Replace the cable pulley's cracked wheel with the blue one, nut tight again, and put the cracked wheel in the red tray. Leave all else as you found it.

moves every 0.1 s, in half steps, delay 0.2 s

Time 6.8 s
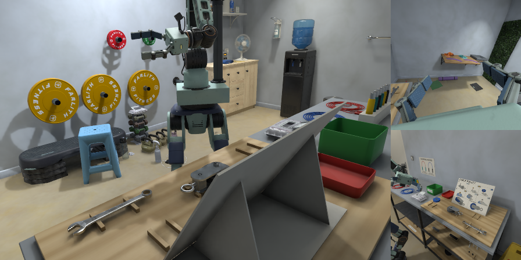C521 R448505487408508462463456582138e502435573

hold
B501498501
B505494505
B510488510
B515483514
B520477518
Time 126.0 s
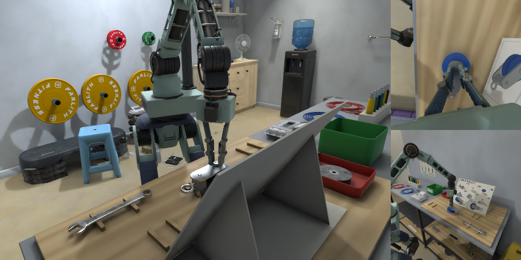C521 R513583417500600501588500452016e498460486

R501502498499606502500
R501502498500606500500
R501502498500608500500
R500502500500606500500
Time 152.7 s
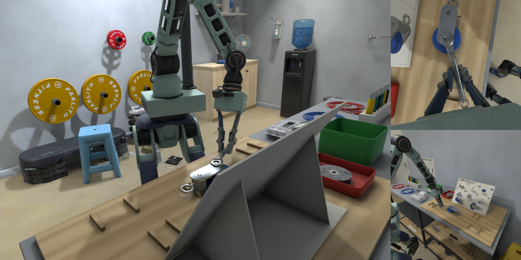C521 R522586442486594469409500542017e491450497

R500498497
R499498494
R500500490500502500500
R502500487500504500500
R505498486500510500500
R511498488500516500500
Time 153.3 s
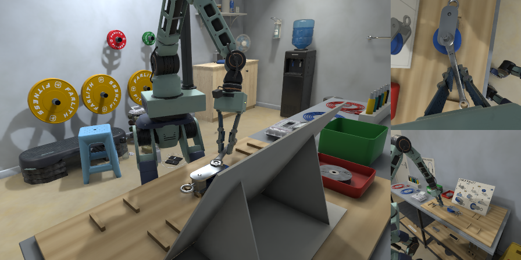C521 R522586441486594469409500542017e491450496

R515500489498520499500
R517500487498522499500
R518500486498524499500
R519500484498526499500
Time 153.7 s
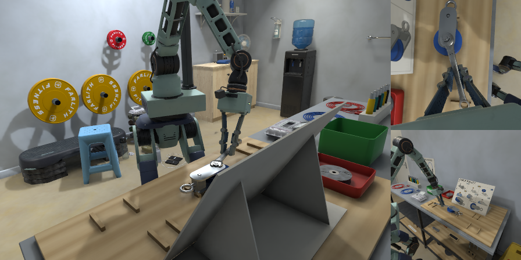C521 R524586439482594471415500552017e493452494

R518500481498526499500
R518500481498526499500
R517500480498526499500
R515502479498524499500
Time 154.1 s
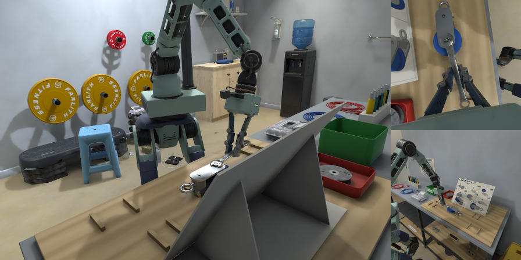C521 R528586436477594475426499567017e496456491

R514502481498520499500
R512502484498518499500
R508502486497514498500
R507502487497510498500
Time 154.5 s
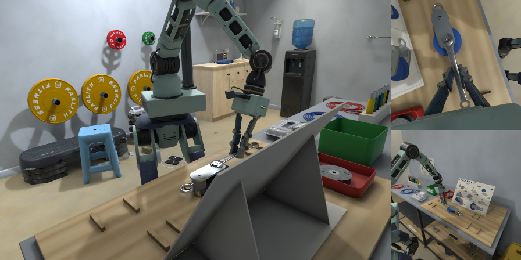C521 R531586433473594480439499579017e500460487

hold
hold
R505502489497502498500
R503502492497498498500
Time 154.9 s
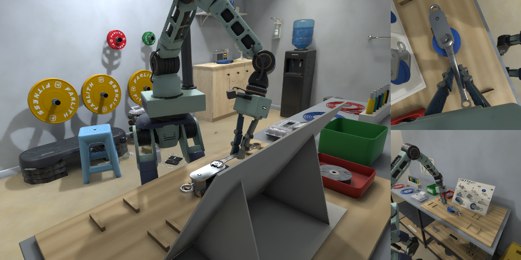C521 R531586433471594482443499582018e501461486

R500500497497490498500
R496500502498486499500
R494500508498484499500
R496500516500484500500
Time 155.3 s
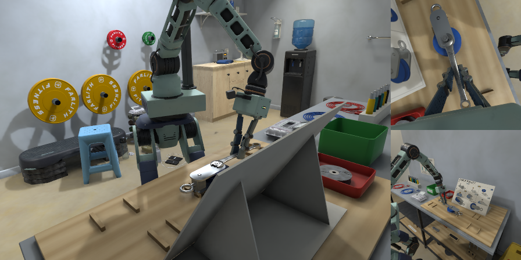C521 R531586433473594480440500580017e500460487

R504498522500490500500
R511500523499496502500
R514496522
R515490521
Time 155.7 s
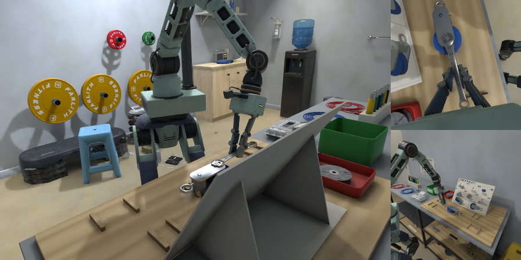C521 R531586436476594476432501573017e499457490

R509480514
R505472511
R504474508503500500500
R502480504
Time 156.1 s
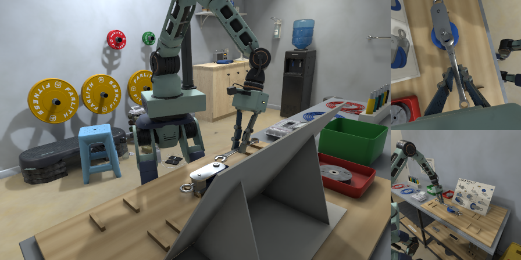C521 R533584440475594476432501573017e499456493

hold
R500496500
hold
hold
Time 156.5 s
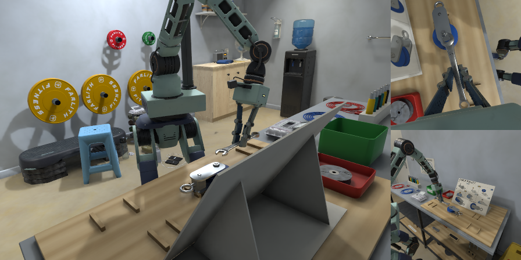C521 R534580441476594477432500573017e498454494

R489498492
R476498482
R455494470
R439492458
R425490451
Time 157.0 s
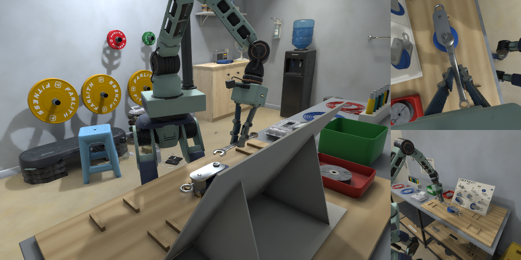C521 R531579440475594477432500573017e496453494

R417492445499502502500
R413494442
R415496444
R415498444
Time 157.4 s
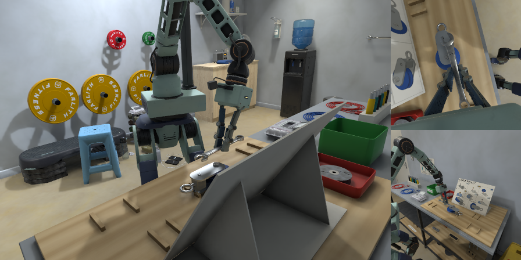C521 R516578429475594477432500573017e489452492

R413502442
R413504442
R415506444499502502500
R415506444
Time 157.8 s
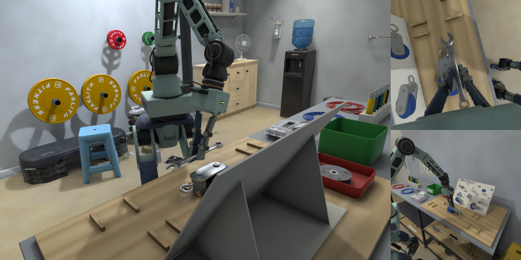C521 R497577416475594477432500574017e481453488

R417508445
R413510442
R415514444
R415518444498502499500
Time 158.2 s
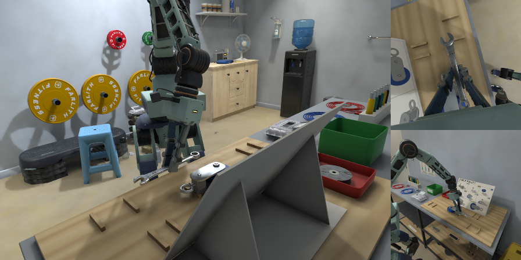C521 R478579403474594477433500574017e473457482

R417520445
R423524449
R432528454499500502500
R451534465
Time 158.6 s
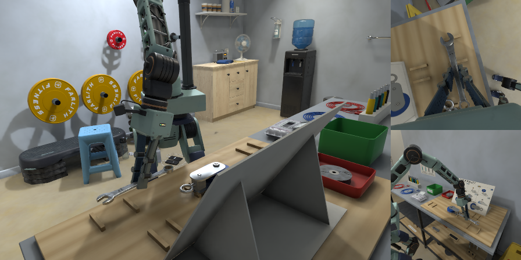C521 R460583390475594478434500575017e463464474

R469538478
R485532489
R497524498
R502514501
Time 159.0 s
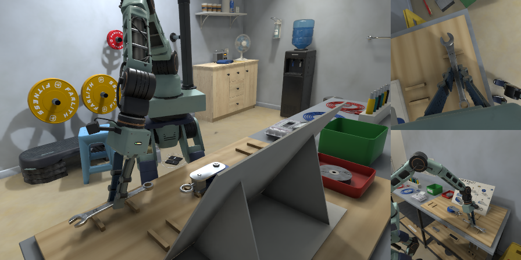C521 R448591382475594478434500575017e458472467

R502508501500500500523
hold
R500500500
hold
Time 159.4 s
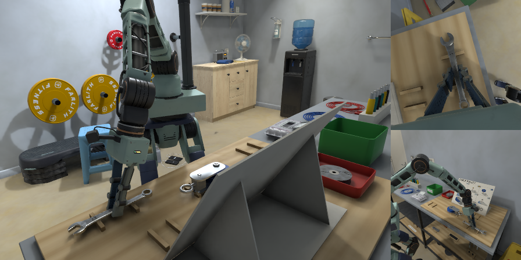C521 R448595381475594477433500575017e458474466

hold
hold
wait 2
R500490500
R500478500500500500504
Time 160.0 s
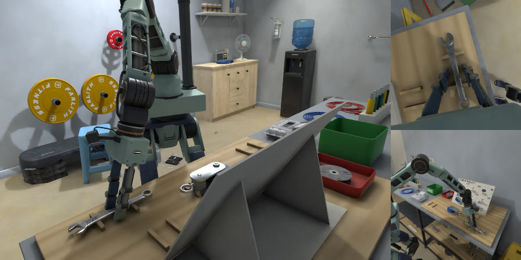C521 R448595381475594477434500575040e458474466

R501460506498500499500
R502444511496500495518
R504426522494498488500
R505418534490496483524
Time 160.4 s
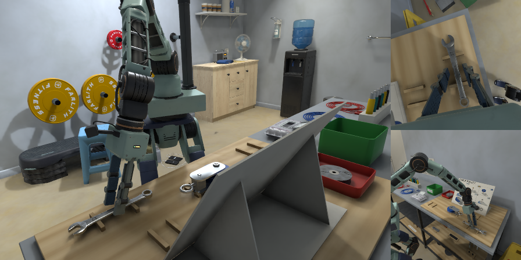C521 R448590382475594477434501575044e458471468

R505420541488496479500
R507428542489496477516
R505448534493496483500
R505468521495498489500
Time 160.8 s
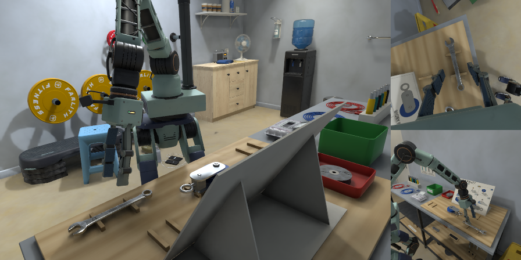C521 R449573389486594469433514573074e451457482

R503484510497498493500
R500496503
hold
hold
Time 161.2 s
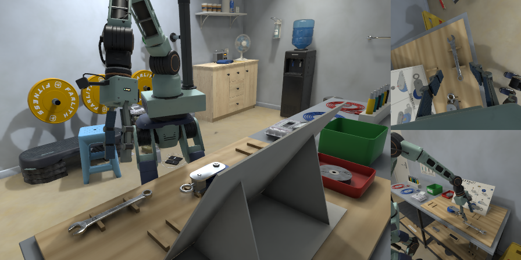C521 R450565394496593465433524570080e446451492

hold
hold
hold
hold
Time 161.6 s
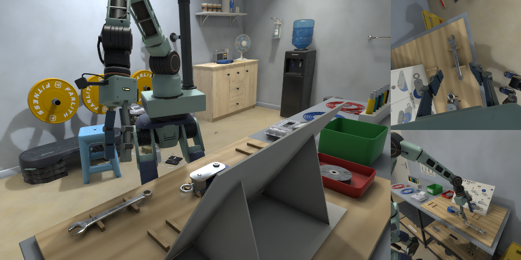C521 R450565394496594465433524570080e446452492

hold
hold
hold
hold
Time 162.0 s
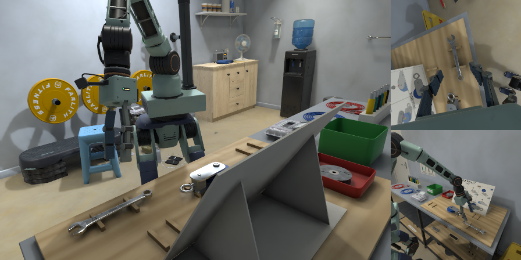C521 R450565394496594465433524570080e446452492

hold
hold
hold
hold
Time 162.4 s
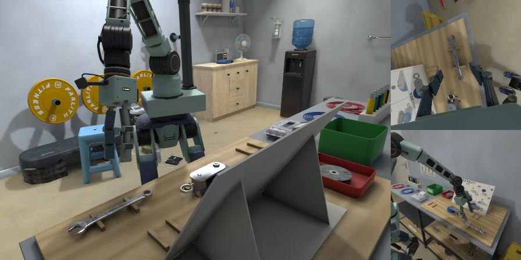C521 R450565394496594465433524570080e446452492

done
